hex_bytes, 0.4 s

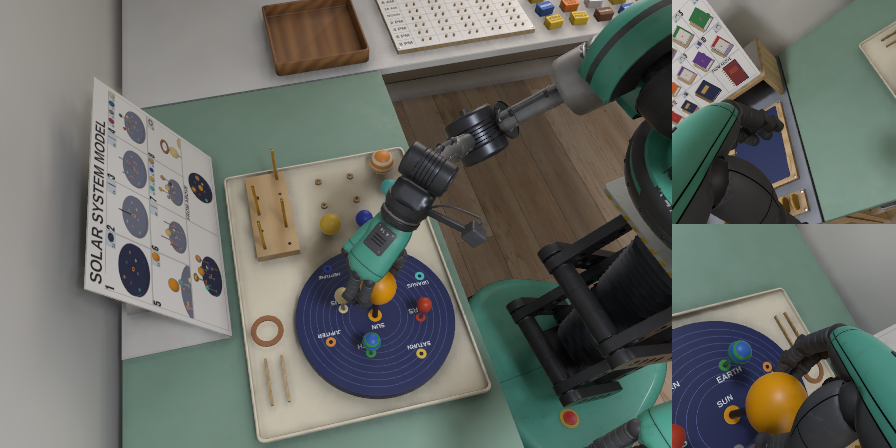R 52 767 379, 2 100 4, -73 4 -68, 51, tips 15 10 124, 23 76 125, 6 77 125, -10 42 58, -22 41 52. L 293 591 111, 0 100 0, 94 0 35, 96, tips 15 12 123, 21 -106 124, 4 -106 125, -12 -107 122, -28 -104 102. Base. Camera 911, -1 84 54, 100 2 0

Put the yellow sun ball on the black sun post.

8008008008008008006F17F978F8027FE83780C80183A808800800800800800800800800800800800800000800800800800800800800800800800800800800800800800800800
